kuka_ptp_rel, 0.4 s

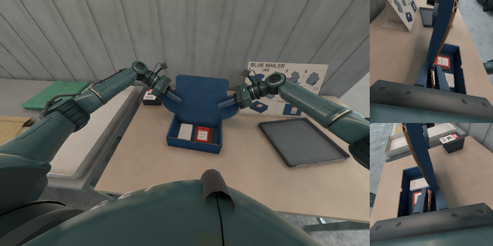R joints 73 32 -75 65 126 -63 -71, 580 -60 186, 1 83 -56, 100 -1 0, 17. L joints 67 36 -61 63 120 -75 -76, 580 135 187, 0 -83 -56, -100 1 -2, 17. Torso joints 411. Base. Head 11 47. Camera 107 15 538, 67 13 -73, 19 -98 0

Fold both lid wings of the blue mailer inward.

R: PTP_REL {A1 0.25, A2 -1.22, A3 0.09, A4 -1.85, A5 0.01, A6 -0.50, A7 -0.42}
R: GRIP(8.9)
L: PTP_REL {A1 1.21, A2 -0.65, A3 -1.94, A4 -1.54, A5 1.61, A6 0.60, A7 -1.23}
L: GRIP(8.3)
